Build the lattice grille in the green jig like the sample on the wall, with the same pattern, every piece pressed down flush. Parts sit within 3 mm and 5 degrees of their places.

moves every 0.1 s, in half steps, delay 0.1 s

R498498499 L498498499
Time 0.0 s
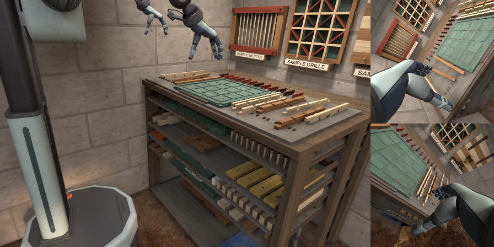C524 R513527452500600501592500540081t513490603i518589604m503590605r489590602e451420434 L462511543501600500408501461080t513510603i518411604m503411605r489410602e390413545

R498504499 L498504499
R498518499e504520502 L498518499e504520502
R497532501e500536500 L498534499e502536501
R497536501e497542501 L498536499e497542501
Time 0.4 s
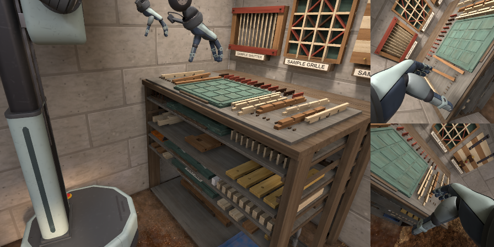C524 R513530452500600501592500540081t513490603i518589604m503590605r489590602e452422435 L462515543501600500408501461080t513510603i518411604m503411605r489410602e391415545

R498526499e499532502 L497526501e497532501
R496512498e502516501 L496512500e500516500
hold
hold
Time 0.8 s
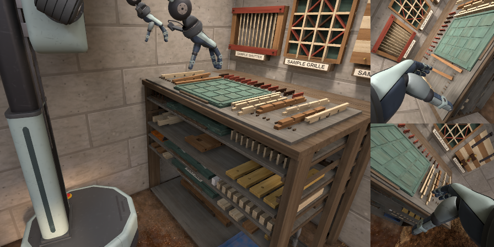C524 R513535452500600501592500540081t513490603i518589604m503590605r489590602e451428434 L462519544501600500408501461080t513510603i518411604m503411605r489410602e390421545

hold
hold
hold
Rr500499500
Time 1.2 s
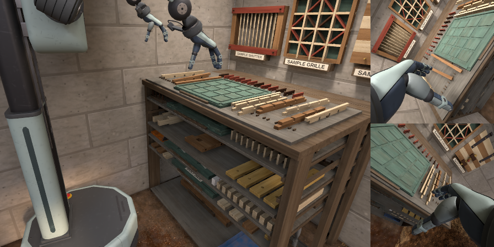C524 R513535452500600501592500540081t513490603i518589604m503590605r489590602e451428434 L462519544501600500408501461080t513510603i518411604m503411605r489410602e390421545

Ri501500500m501500500r500485501
Ri502500500r501459492
Rm502500500r502448467
Rr502464457
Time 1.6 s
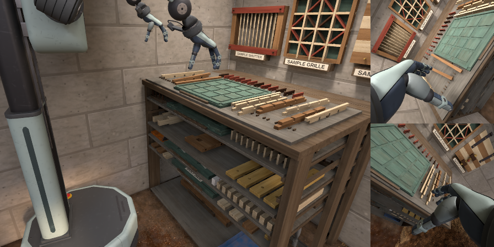C524 R513535452500600501592500540081t513490603i519589604m504590605r490559599e451428434 L462519544501600500408501461080t513510603i518411604m503411605r489410602e390421545

Rr502486467
hold
Rr500499494
Rr500500496
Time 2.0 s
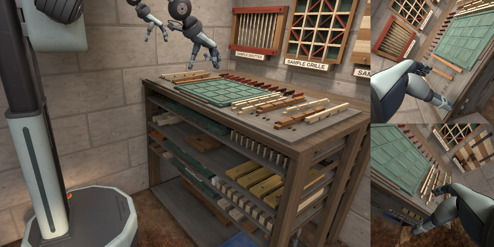C524 R513535452500600501592500540081t513489603i520589604m505590605r492533559e451428434 L462519544501600500408501461080t513510603i518411604m503411605r489410602e390421545

R497500501
R498506506499496502500e512506487
R500512511497490503500e520510472
R500516515497488503500e526516457
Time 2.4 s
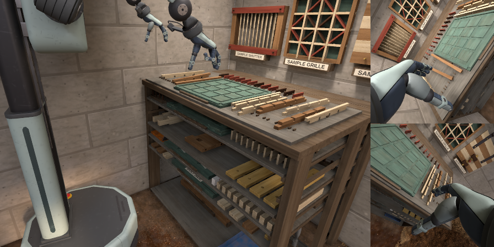C524 R513536453499600500591501542081t513489603i520589604m505590605r492534556e452428433 L462519544501600500408501461080t513510603i518411604m503411605r489410602e390421545

R501518520497484503500e531522446
R503512525497482501500e534528434
R505504526500482500500e533534425
R511496522500484500500e532540422
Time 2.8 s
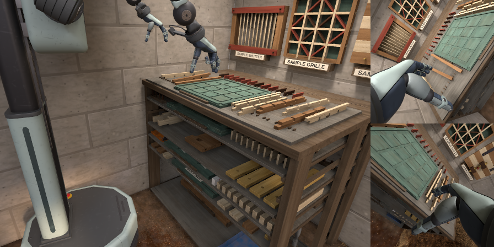C524 R514539458498600498585503552081t513489603i520589604m505590605r492534556e458433421 L462519544501600500408501461080t513510603i518411604m503411605r489410602e390421545

R516486513500486500500e526544422
R517478505501488498500e519548421
R519474497503492497500e514548428
R518472488503496497500e508544438
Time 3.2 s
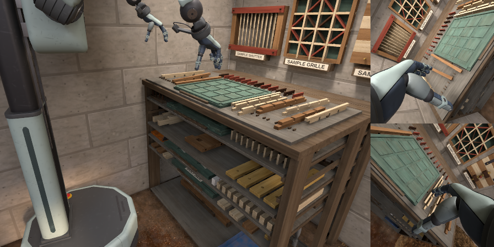C524 R518536460499600498580502560081t513489603i520589604m505590605r492534556e463442403 L462520543501600500408501461080t513510603i518411604m503411605r489410602e390421545

R515476485e505538452
R511480485501498498500e502530464
R505486489e500518478
R502492496e501508492
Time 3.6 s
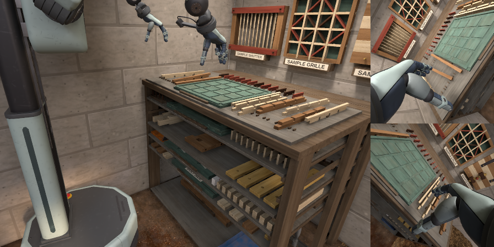C524 R522531456500600500579500561081t513489603i520589604m505590605r492534556e464450392 L462519543501600500408501461080t513510603i518411604m503411605r489410602e390421545

R498498499500500500500
R497498501
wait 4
R495496502
hold
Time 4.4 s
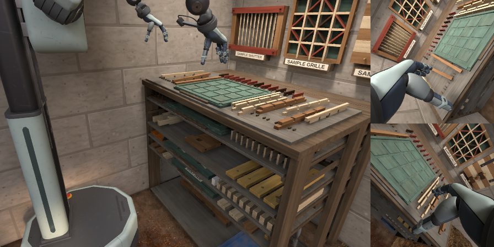C524 R522531455500600500579500561081t513489603i520589604m505590605r492534556e464451390 L462519543501600500408501461080t513510603i518411604m503411605r489410602e390421545

hold
hold
B500498503
B501494510
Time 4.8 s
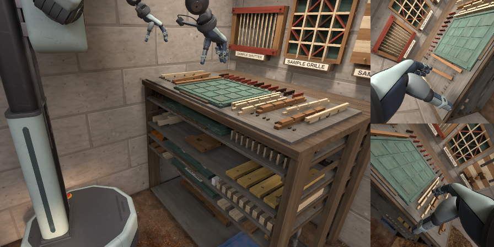C524 R522530456500600500579500561081t513489603i520589604m505590605r492534556e464451390 L462519543501600500408501461080t513510603i518411604m503411605r489410602e390421545

B503488520
B505482530
B507476540
B508471549
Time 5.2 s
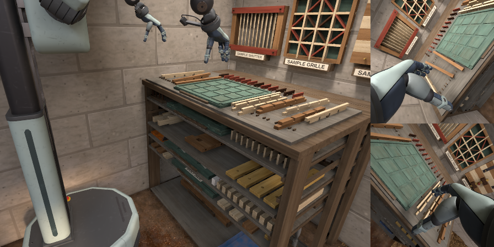C524 R526530462500600500574500567081t513489603i520589604m505590605r492534556e471451392 L459519545501600500411501454080t513510603i518411604m503411605r489410602e389421542

R499500497 B509467556
B511463562
B512459568
B513457572
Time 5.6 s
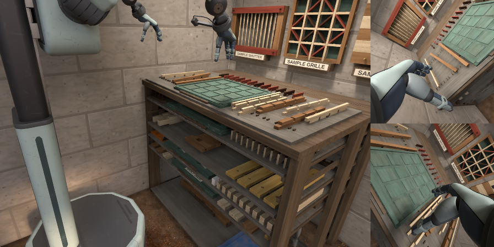C524 R534530477500600500561500579081t513489603i520589604m505590605r492534556e492451398 L454519547501600500421501439080t513510603i518411604m503411605r489410602e386421532

B514455576
B515454578
B514454578
B514454578
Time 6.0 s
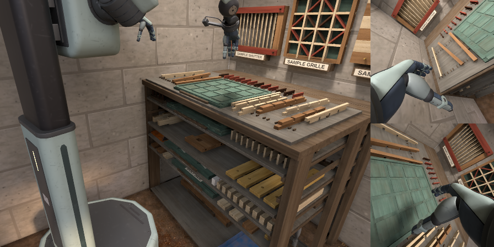C524 R542531499500600500541500591081t513489603i520589604m505590605r492534556e519451412 L448519548500600501437501422080t513510603i518411604m503411605r489410602e384421518

B514456576
B513458572
B512460568
B511463562
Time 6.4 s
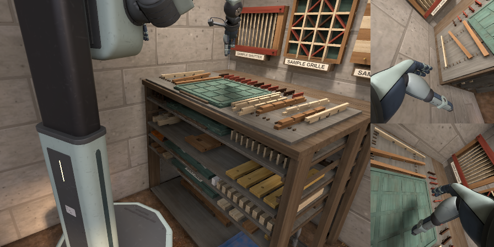C524 R544531522500600500519500598081t513489603i520589604m505590605r492534556e541451432 L441519549500600501457501410080t513510603i518411604m503411605r489410602e386421504

B510468555
B508473546
B506477538
B504483529
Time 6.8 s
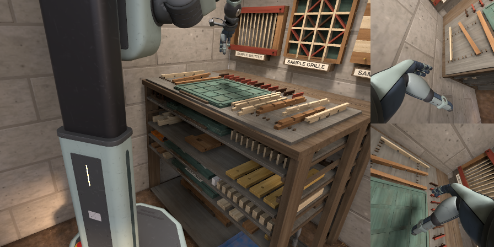C524 R542531538500600500503500600081t513489603i520589604m505590605r492534556e555451451 L436520548500600501472501404080t513510603i518411604m503411605r489410602e389421494

B503489519
B501495509
hold
hold
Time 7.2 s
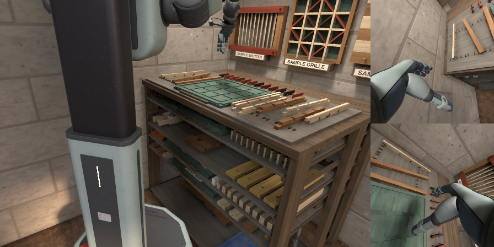C524 R540531543500600500498500600081t513489603i520589604m505590605r492534556e559451458 L434519547500600501477501403080t513510603i518411604m503411605r489410602e390421491

hold
hold
hold
R502498494500504500500t500502501i500495501m500498500 L495512502500498500500
